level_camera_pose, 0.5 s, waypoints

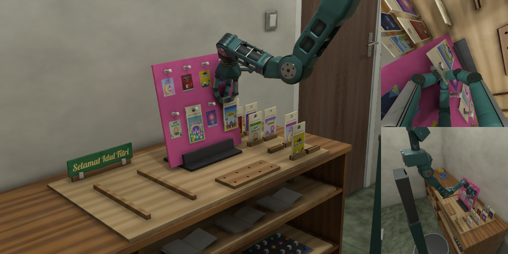R 111 457 1760, -13 98 16, -30 11 -95, 2, tips 0 -9 153, 9 5 148, -8 5 153. Base. Camera 676, -1 30 95, 100 4 0
R528614690487598516470511405002t500500500i500500500m500500500 B500500500

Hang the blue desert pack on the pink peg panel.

R528614690487598516470511405012t500500499i517510500m502500499
